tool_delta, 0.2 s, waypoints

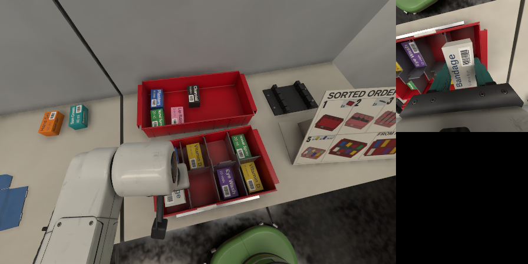R -69 448 50, 0 100 0, -98 0 -20, 50. Base. Head -24 65. Camera 1413, 0 90 43, 100 0 0

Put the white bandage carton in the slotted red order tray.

R513510516500500499492 B500500500
